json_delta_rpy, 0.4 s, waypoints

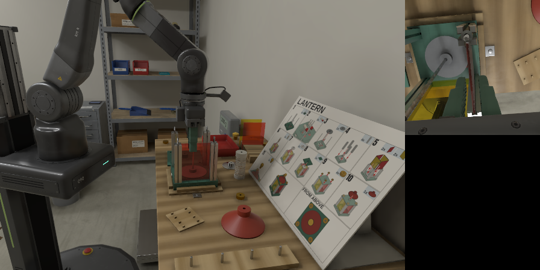R 502 -3 140, 0 0 -100, 42 -91 0, 16. Base. Camera 688 -660 406, -22 92 -32, 97 24 3

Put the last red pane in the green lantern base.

{"arm": {"position": {"x": 1.7, "y": 4.7, "z": 61.0}}, "base": {"forward": -0.1, "left": 0.0, "turn_left": 0.0}}
